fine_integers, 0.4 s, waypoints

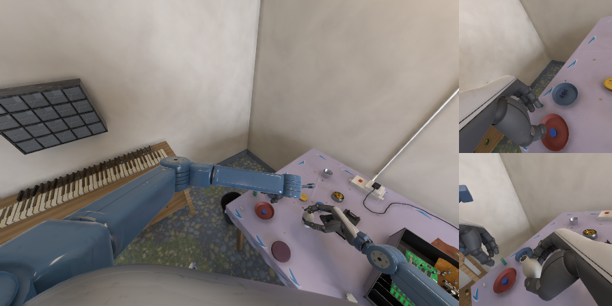R 560 -318 879, 24 79 -57, 96 -27 3, 38, tips 21 33 176, 34 92 178, 8 93 177, -14 61 80, -31 60 72. L 645 -132 894, 0 -1 -100, -92 -40 1, 43, tips 21 -34 176, 34 -98 178, 9 -99 178, -14 -57 94, -30 -55 85. Camera 140 9 1608, 75 12 -65, 15 -99 0
56023,-31844,87922,-18954,-14502,-10157,3786,2139,3337,17632,3386,9182,17783,827,9324,17732,-1418,6104,7981,-3137,5975,7244,64517,-13163,89389,26171,-17195,25,4254,2144,-3447,17620,3352,-9809,17792,897,-9854,17765,-1385,-5719,9369,-3018,-5516,8481

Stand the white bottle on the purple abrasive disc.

44986,-22121,86792,-17240,-14244,-10654,2310,2617,7943,16092,3050,6821,16991,750,7140,16848,-1450,6060,7987,-3059,5928,7242,64510,-13181,89381,26180,-17198,26,4259,2166,-3463,17612,3350,-9792,17791,893,-9915,17747,-1394,-5751,9334,-2981,-5508,8485
